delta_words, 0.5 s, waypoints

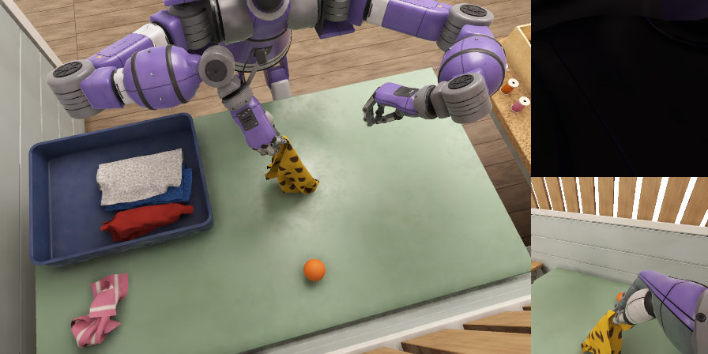R 37 723 377, 46 88 11, 24 0 -97, 0, tips 13 43 125, 21 50 125, 2 50 126, -12 47 122. L 270 723 436, -16 98 -7, 69 6 -72, 0, tips 11 -44 121, 23 -49 125, 3 -51 126, -12 -51 121. Base. Camera 1040, 1 93 37, 100 -1 0

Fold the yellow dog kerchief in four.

Rt505530487i498482492m502491495r500500500 L right 0 tipaway 0t499501500i499501500m500502499 B500500500
